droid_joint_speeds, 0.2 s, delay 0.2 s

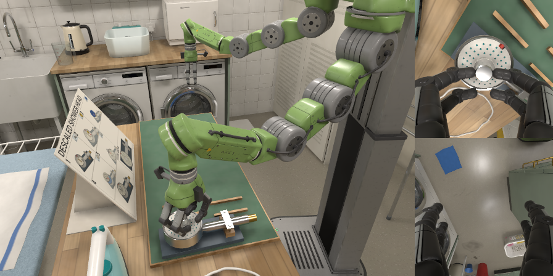R joints 36 67 -12 51 131 134 4, 580 -562 86, 0 0 -100, 0 100 0, 126, tips 18 -74 147, 18 74 147, -18 74 147, -18 -74 147. L joints 30 44 10 63 112 157 132, 573 476 87, 1 0 -100, -65 -76 0, 23, tips 18 19 131, 18 -20 131, -18 -18 130, -18 18 130. Torso joints 741. Base. Camera 524 994 653, -1 -85 -53, -100 3 -2

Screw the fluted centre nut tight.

[0.00, 0.00, 0.00, -0.01, 0.00, -0.01, 0.00, 0.00, 0.000, 0.000, 0.000, 0.000, 0.000, 0.000, 0.000, 0.000, 0.000, 0.000, 0.000, 0.000, -0.02, 0.04, -0.07, 0.02, -0.12, 0.11, 0.51, 0.80, 0.000, 0.000, 0.000, 0.000, 0.000, 0.000, 0.000, 0.016, 0.000, 0.000, -0.019, 0.000, 0.000, 0.000, 0.000, 0.00]
